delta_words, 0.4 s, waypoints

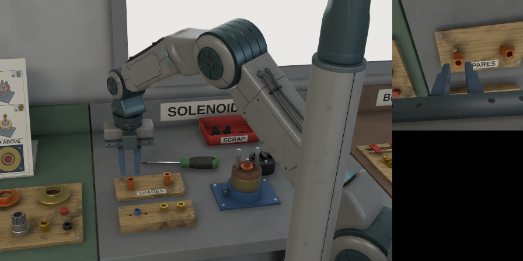R -142 661 1046, 0 100 0, 98 0 18, 23. Base. Camera 730, 1 47 88, 100 -3 0

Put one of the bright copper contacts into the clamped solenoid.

R right 1 down 32 cw 1 B500500500
